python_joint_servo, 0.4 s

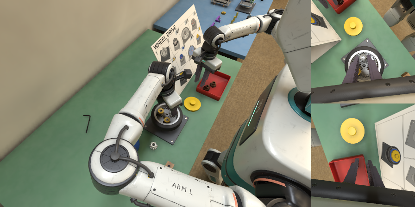R joints 82 63 -84 122 -94 91 -14, 380 -260 63, 0 0 -100, 96 -29 0, 28. L joints 101 20 -100 99 -71 71 -41, 398 -14 103, -11 -22 -97, -89 45 0, 26. Torso joints 334. Base. Camera 229 361 730, 32 -47 -82, -83 -56 0
right.servo_j([1.429, 1.091, -1.464, 2.128, -1.635, 1.591, -0.247])
right.gripper.move(0.028)
left.servo_j([1.765, 0.349, -1.752, 1.732, -1.247, 1.243, -0.720])
left.gripper.move(0.026)
torso.move(0.334)
base.move(0.000, 0.000, 0.000)

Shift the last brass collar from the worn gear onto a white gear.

right.gripper.move(0.027)
left.servo_j([1.885, 0.344, -1.820, 1.810, -1.266, 1.258, -0.116])
left.gripper.move(0.029)
